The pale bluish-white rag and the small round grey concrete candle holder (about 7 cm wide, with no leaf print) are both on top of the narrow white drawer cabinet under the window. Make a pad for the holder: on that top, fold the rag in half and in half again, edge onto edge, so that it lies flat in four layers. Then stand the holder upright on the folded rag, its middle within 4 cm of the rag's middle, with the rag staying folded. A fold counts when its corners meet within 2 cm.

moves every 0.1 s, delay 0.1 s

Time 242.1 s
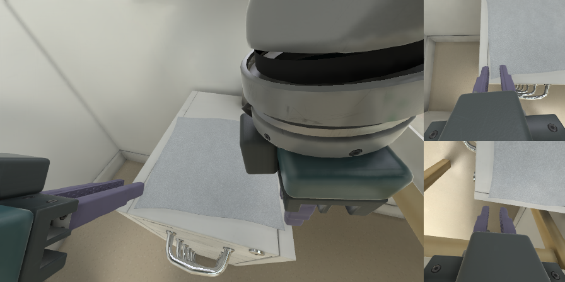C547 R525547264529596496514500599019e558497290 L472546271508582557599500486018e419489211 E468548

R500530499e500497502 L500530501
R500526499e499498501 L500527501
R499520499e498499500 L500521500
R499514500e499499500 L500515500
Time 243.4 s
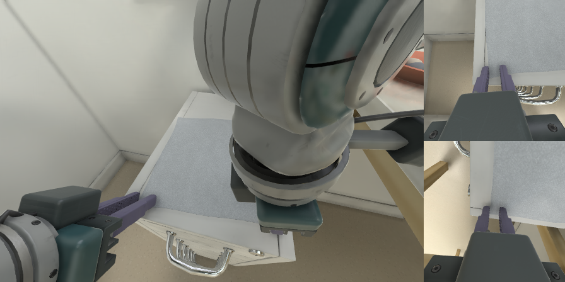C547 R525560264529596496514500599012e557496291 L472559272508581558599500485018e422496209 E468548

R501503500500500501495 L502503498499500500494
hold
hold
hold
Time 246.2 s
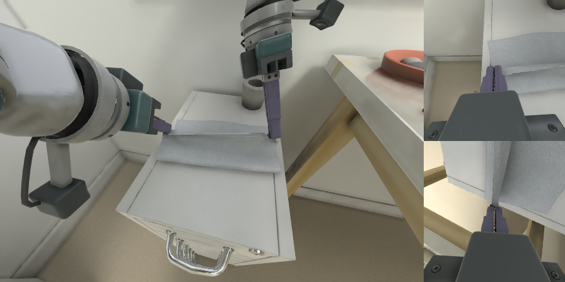C548 R530546295524587458513540591002e564482296 L478546302509576564599500485001e431491227 E468548

R502503527 L501503520502500500500
R503506535 L502506527503500500500
R503510534 L502510527504500499500
R503516529 L502515524506500499500
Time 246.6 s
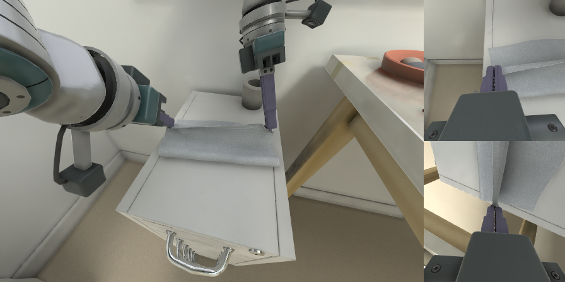C548 R530547302523587457513541590002e559482297 L478547307509575565599500485001e435491230 E468548

R503520522502500500500 L502519520507500499500
R503521516503500500500 L502519515506500500500
R503518512504500500514 L502517511505500499521
R502511507 L501510506504500500500
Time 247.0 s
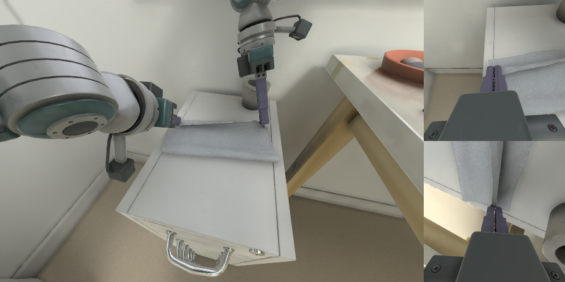C547 R531553313523588458513540591002e549484296 L479553317511570571599500485001e442496231 E468548

L500505502502500500500
R500501501
hold
L500500500
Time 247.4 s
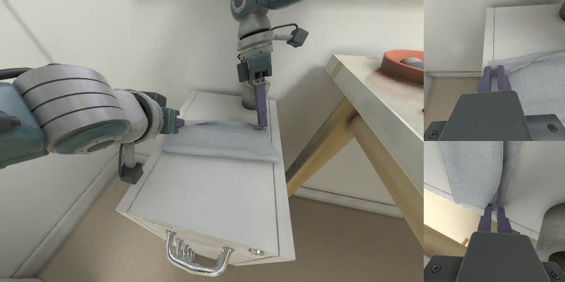C548 R532557315523589460514538592014e547485296 L479557319511567574599500485014e444498231 E468548

hold
hold
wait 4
R500498505504500499500 L499496501e497494503
R501494509508500498519 L498490501
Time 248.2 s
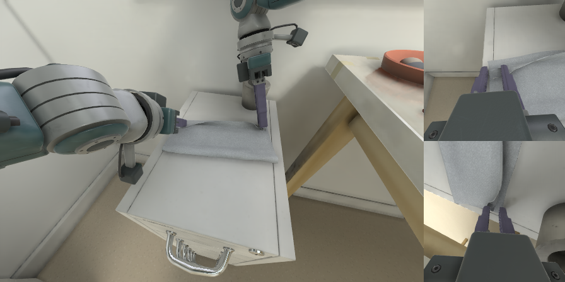C547 R532557316523589460513537592016e547485296 L479557319511567574599500485022e444498231 E468548

R502487509513500498500 L495484500499500500500
R503482505515501498500 L494481496498500500500
R502482499515505499500e535485501 L491480494497501501500
R500486494513510501500 L488482492497503501500
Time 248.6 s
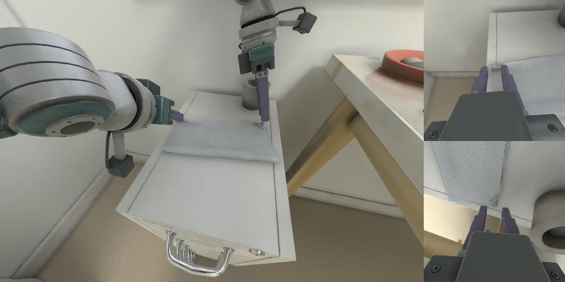C547 R533552319526593475515522597031e557482297 L478551318511568573599500485022e440494232 E468548

R498491492510514503500 L487485493498505500500
R497497493508516504500 L487489494499505500500
R497499494508517504500 L487491495499505500500
R497500494508516504500 L488491496499505500500
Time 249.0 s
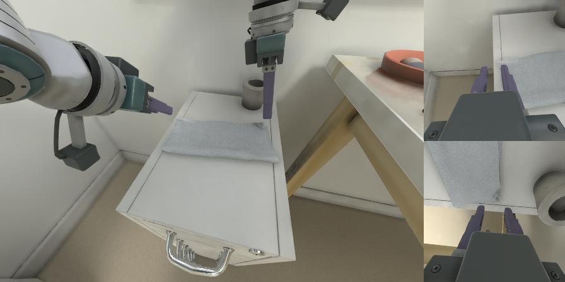C547 R532548317521597486529507596035e567479296 L473545316514570570598500481022e433488230 E468548

R497500494508516504500 L487490496499506500500
R497500494507517504500 L487491495499506501500
R497499495507517504500 L487491495500505501500
R497499496507517504500 L488491495500505500500
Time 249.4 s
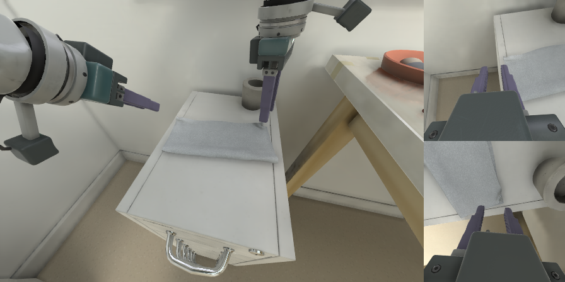C547 R531548314512599495553498585035e574478294 L467541314519571568596501472022e428483228 E468548

R498500495508517504500 L488491495499505500500
R498500495508517504500 L488491495499505500500
R498499495508517504500 L487490495499505500500
R498499495508516504500 L487490495499506500500
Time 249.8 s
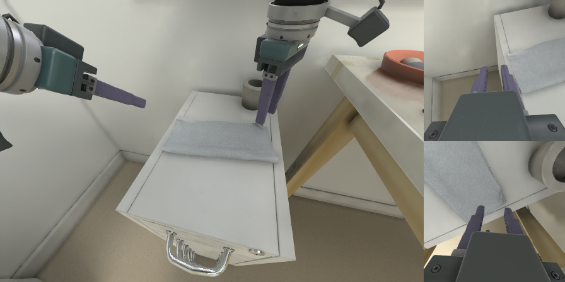C547 R530548312506600504572493569035e578478292 L462537312524572566594501466022e424478225 E468548

R498499495508516504500 L487491496499505500500
R498499495507517504500 L488491496499505500500e494489495
R498499496507517504500 L488491495499505501500e494491494
R499499496508517504500 L487491495499506501500e494493492
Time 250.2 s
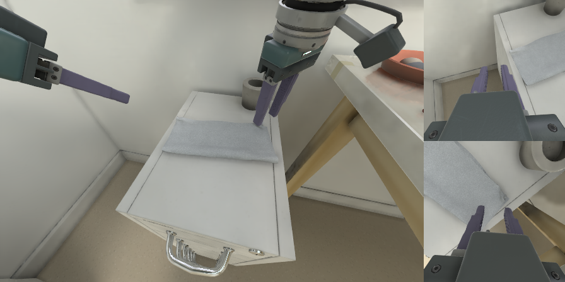C547 R529547310503599514586491550035e581479291 L457533310529572563591500459022e421473223 E468548

R499499495508517504500 L487491495499506500500
R499499495508517504500 L487491495500506500500
R499499495508517504500 L487491494499505500500
R498499495508516504500 L488491494499505500500
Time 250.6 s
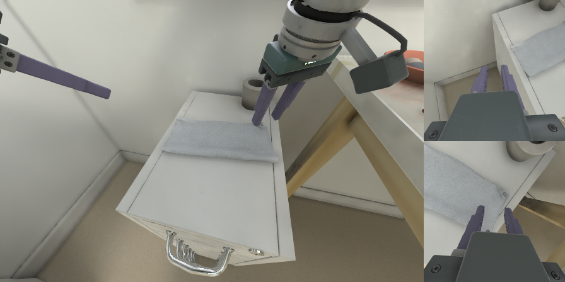C547 R529547308502597525596491526035e582480290 L452530308533573560587500451022e418472220 E468548

R499499495508516504500 L488491495499505500500
R499499496508517504500e495504502 L487491495500505501500
R500499496507516504500 L488491495499505501500
R499498496506514504500 L489493496499505500500
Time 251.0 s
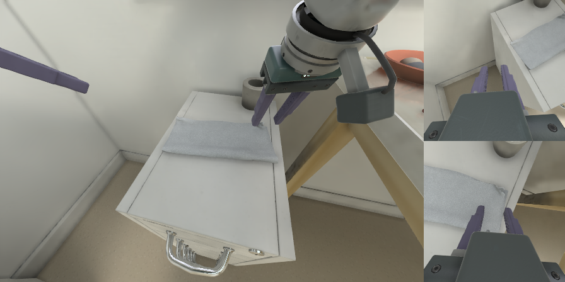C547 R528546306503593536600495502035e581482290 L446526305537574557584500445022e417472217 E468548

R500499497505511503500 L492494498
R500499498504507502500 L495496498500502500500
R500500499502503500500
hold
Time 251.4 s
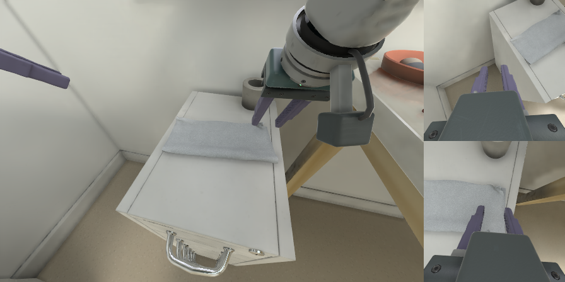C547 R528546305505591542599500486035e579484290 L443523304540574554581500441022e416472217 E468548

hold
L500500500
R500501501
R496504511499500500500
R493509523
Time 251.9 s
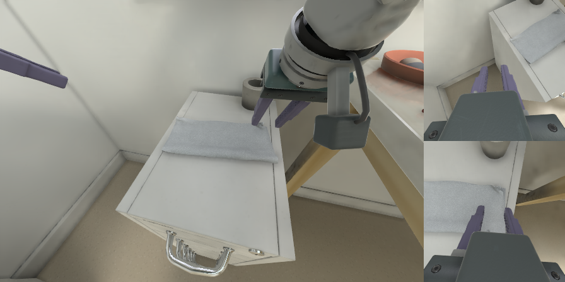C547 R528546305506590542599500486035e578485290 L443523304540574554581500441022e416472217 E468548

R490512532499500501500
R492515533499500501500
R499518525
R506521516
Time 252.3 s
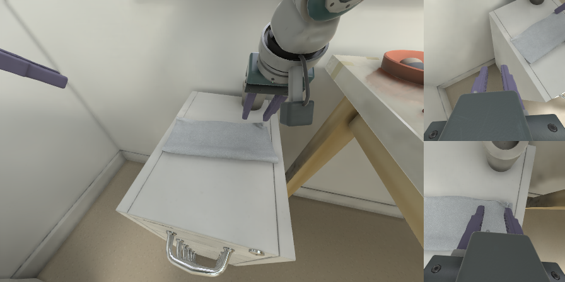C547 R525551316506591541599500485035e576485291 L443523304540574554581500441022e416471216 E468548

R510520510
R510516508
R506509504
R502501500
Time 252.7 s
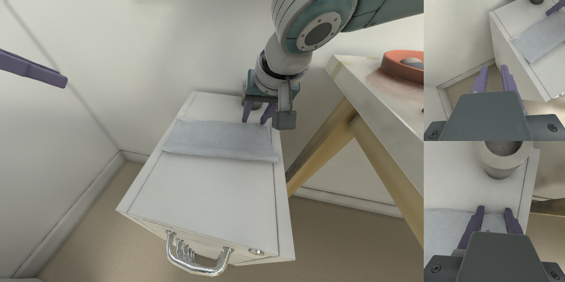C548 R528559322506591541599500485035e577487290 L443523304540574554581500441022e416471217 E468548

R500488496
R500478490502500500500
R502480477504500499500
R504488465506500498500
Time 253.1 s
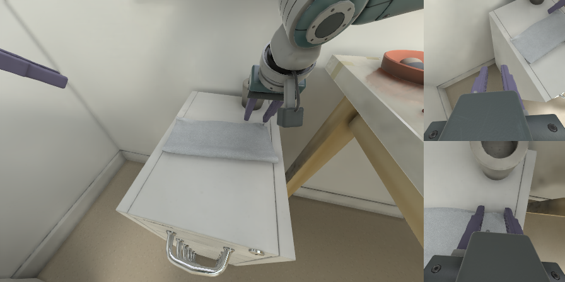C547 R528555320506591542599501485035e579486290 L443523304540574554581500441022e416472217 E468548

R504495464506500499500e499505498
R502497472505500500500
R501498486503500500500
R500499495
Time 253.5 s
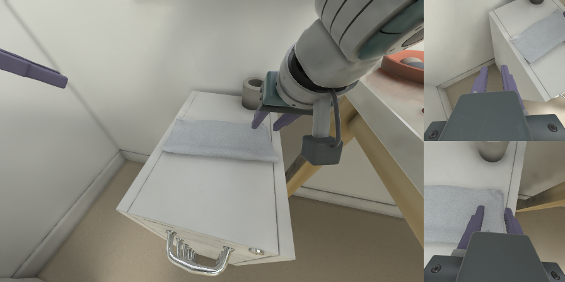C548 R530551307506587549599501486035e579487289 L443523304540574554581500441022e416471217 E468548

R500500499
hold
R500502500
R501510499
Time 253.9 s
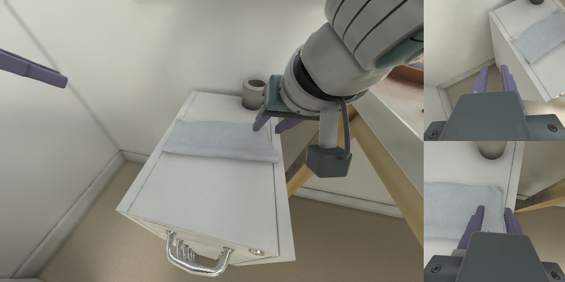C547 R530551306507587550599501486035e579488289 L443523304540574554581500441022e416471217 E468548

R501517498
R500518498
R500515499
R500512500500499500500
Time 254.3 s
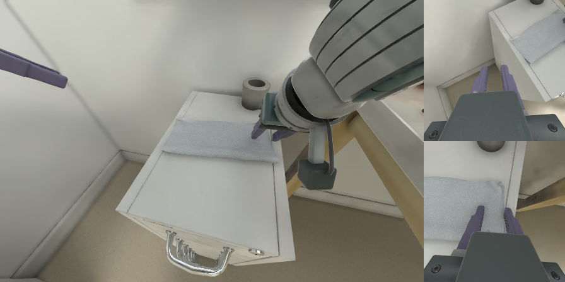C548 R530557305507587550599500486035e578490288 L443523304540574554581500441022e416471217 E468548

R500510500500499500465
R497506500
R494505500
R492505501
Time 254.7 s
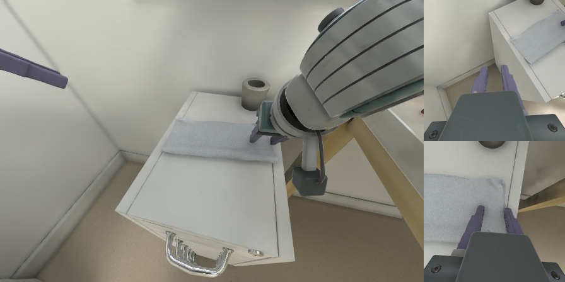C547 R530559305507586550599500486034e577492287 L443523304540574554581500441022e416472216 E468548

R492505500
R495505499
R498505498499500500500
hold
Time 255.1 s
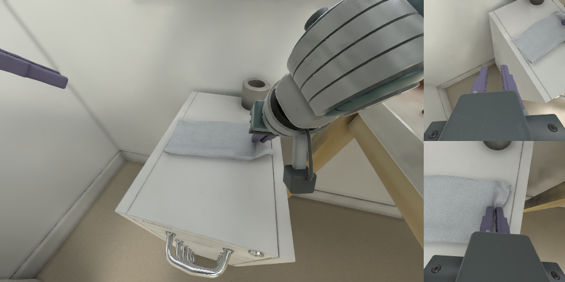C547 R527559306507586551599500486003e575493288 L443523304540574554581500441022e416472216 E468548

hold
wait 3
R500493498498500496500
R502481497498500491500
R504467499498500487500
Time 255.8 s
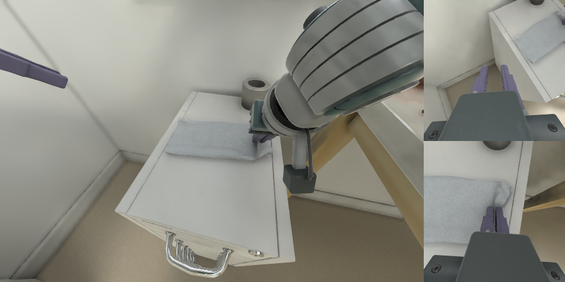C547 R527558306509586550599498486003e574492288 L443523304540574554581500441022e416472216 E468548

R506460500498500484500e478488513
R507460500497500482500e473479517
R507465499498500483500e470468519
R506474499498500486500e475466516
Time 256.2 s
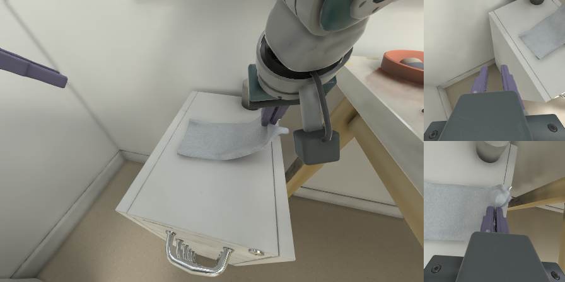C547 R529544305526584547597478487003e567487293 L443523304540574554581500441022e416471216 E468548

R506481500499501490500e481472510
R504490500499501494500e489483505
hold
hold
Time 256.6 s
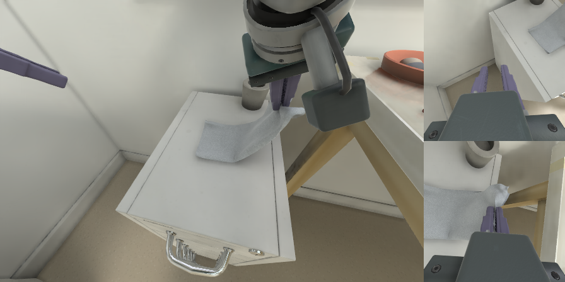C547 R532535305538580545592463487003e559476298 L443523304540574554581500441022e416471216 E468548

hold
hold
hold
R493502501499500495500
R485503502499500490500e466499501
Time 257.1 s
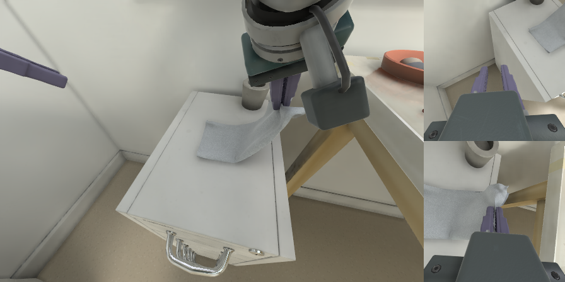C547 R532535305539580545592463487003e559476298 L443523304540574554581500441022e416471217 E468548

R476504503498501485500e449498498
R471505504498501483500e444497493
R469510504497500482500e440501485
R469514504498499484500e441503478
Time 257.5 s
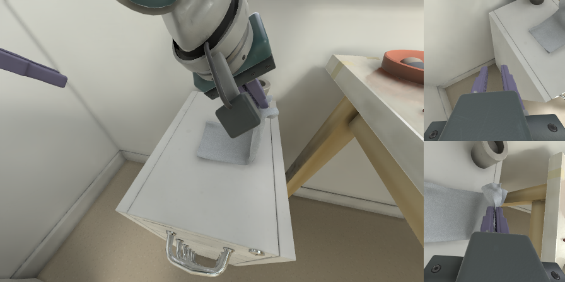C547 R522537306557571542581442488003e541476297 L443523304540574554581500441022e416471216 E468548

R472517504498500486500e447507472
R475518504498500489500e455514468
R480518504499499491500
R484517503499499492519
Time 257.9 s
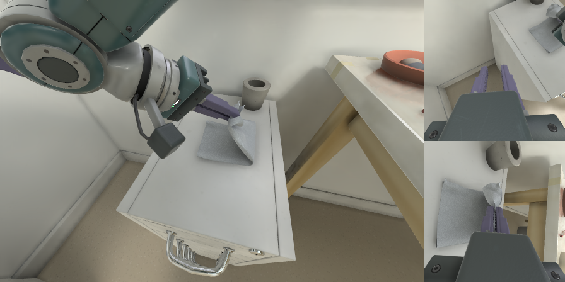C547 R511544308570559540568427490003e518479286 L443523304540574554581500441022e416472217 E468548

R492511501
hold
R500501502
hold
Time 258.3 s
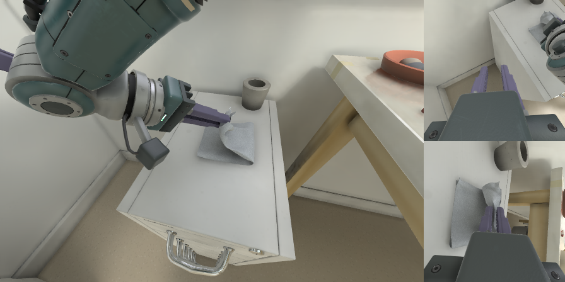C548 R508548308573556540564423491012e511486276 L443523304540574554581500441022e416472217 E468548

hold
hold
hold
hold
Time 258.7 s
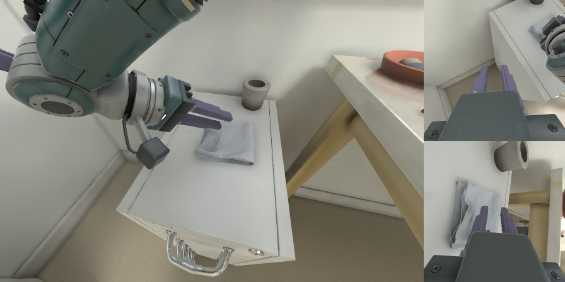C548 R507548309573556540564424491022e511486276 L443523304540574554581500441022e416472217 E468548

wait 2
R496499500501500504500
R490498501501500508500
R485496503502500513500
R484494503502500516478
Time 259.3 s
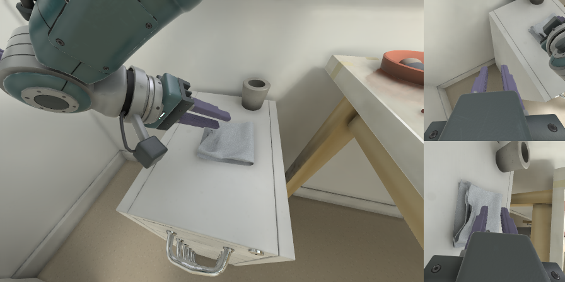C548 R506548309571558540566426490022e511484278 L443523304540574554581500441022e416472217 E468548

R489491502502500518500
R496489501502500518500
R503489499502500518500
R507492497501501518500
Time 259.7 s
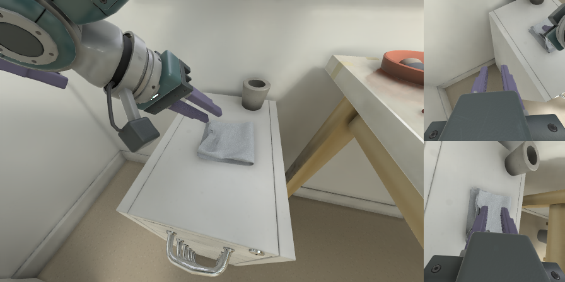C547 R501544310554573543583446488022e519476287 L443523304540574554581500441022e416472217 E468548

R509496495499501518500e535485520
R510499494498501518500e538488517
R511502494497501518500e540491514
R511503493497501518500
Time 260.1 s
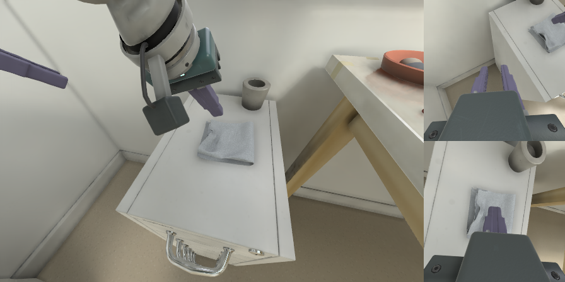C547 R504542308533584543594469487000e534470296 L443523304540574554581500441022e416472217 E468548

R511503493497501516500
R509502493497501515500
R507502495498501512500
R505502496498501509500
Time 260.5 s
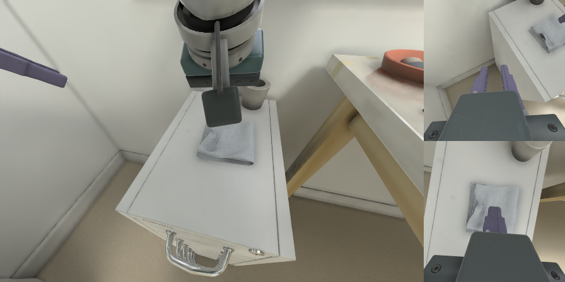C547 R509543305512591539599492486000e550468299 L443523304540574554581500441022e416471217 E468548

hold
hold
R500500500
hold
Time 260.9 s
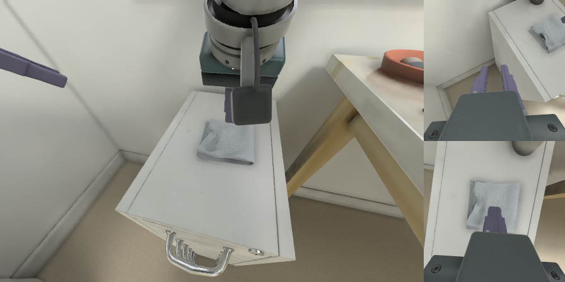C547 R510543304505593537599500485000e556468299 L443523304540574554581500441022e416471217 E468548

R500501501
R494506505502500500500
R488512510504500500500
R485517512505500499500
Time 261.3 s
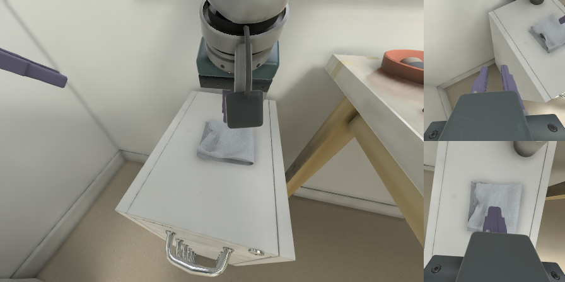C547 R508545306506592539599500485000e555469299 L443523304540574554581500441022e416471216 E468548

R485518512504500499500
R486521509503500500500
R488523505
R490522502
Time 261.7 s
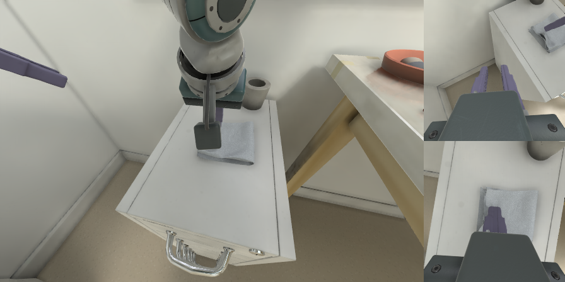C547 R503552310507590543599500485000e547474299 L443523304540574554581500441022e416471217 E468548

R491518501
R494510500
R498502500
R500489500e500490502
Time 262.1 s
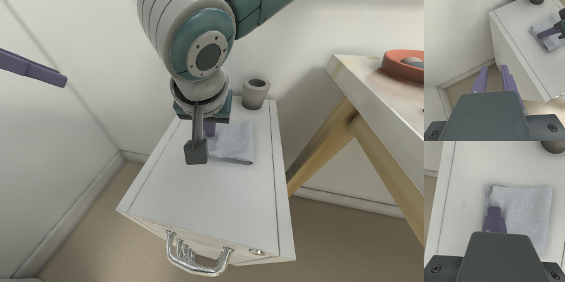C547 R500559310507590544599500485000e543479297 L443523304540574554581500441022e416471217 E468548

R501479503
R506477517
R510485529
R506500529
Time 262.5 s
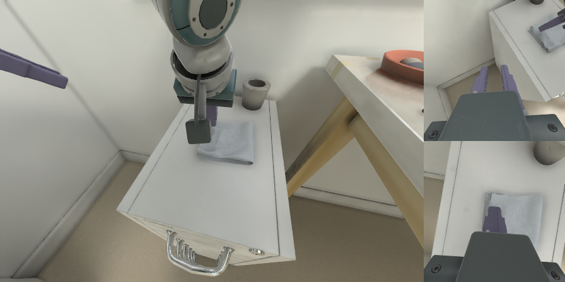C548 R501552315506590543599500485000e546474298 L443523304540574554581500441022e416472217 E468548

R499515519
R493521509
R492519504
R494512502
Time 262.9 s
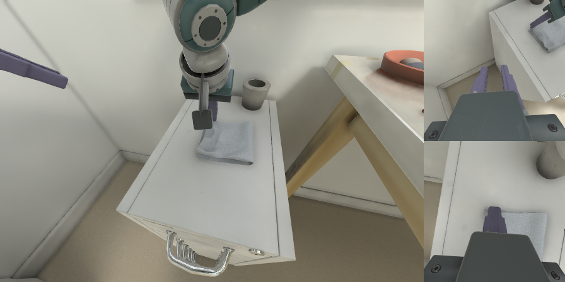C548 R501557322506590543599500485000e546476298 L443523304540574554581500441022e416472217 E468548

hold
hold
hold
R501489501
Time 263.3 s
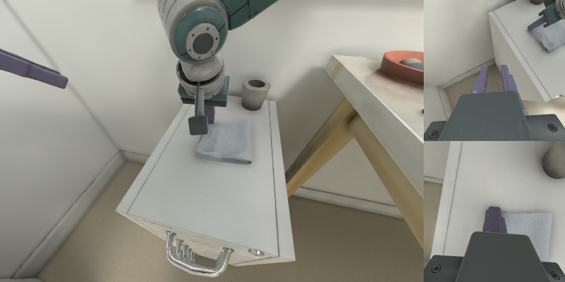C547 R499559322506590544599500485000e544478297 L443523304540574554581500441022e416472216 E468548

R502476503500499500540
R510468505503497500540e515479505
R520469507505495500540
R533480507508492500540
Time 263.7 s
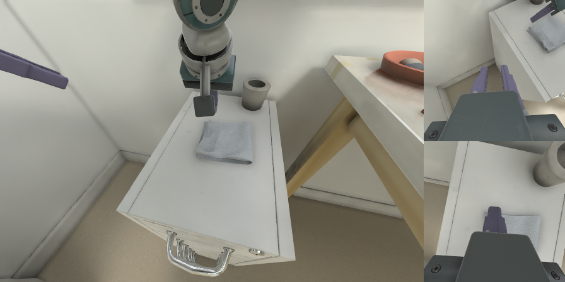C547 R502550324505589546599501488000e548474299 L443524304540574554581500441022e416472217 E468548

R542493505511489500540
R546500503512488500540
R545501502512488500540
R542500503511489500540e553507481
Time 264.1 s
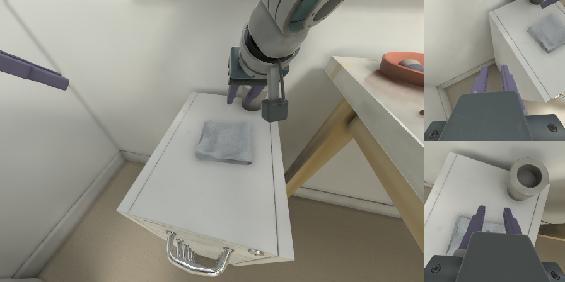C548 R519547326496581559600502504036e566471298 L443524304540574554581500441022e416472217 E468548

R540500503511489500539e553511474
R532499502509491500500
R523499502507494500500
R511499502504497500500
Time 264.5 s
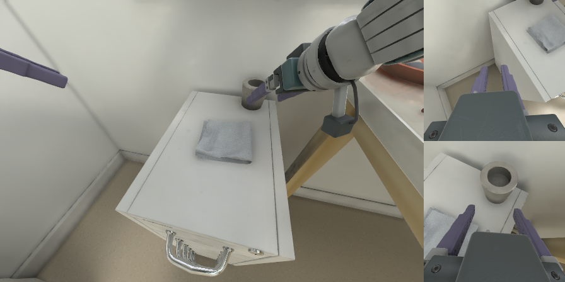C548 R533546326488573567599501517068e587473289 L443523304540574554581500441022e416471217 E468548

hold
hold
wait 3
R500500501
hold
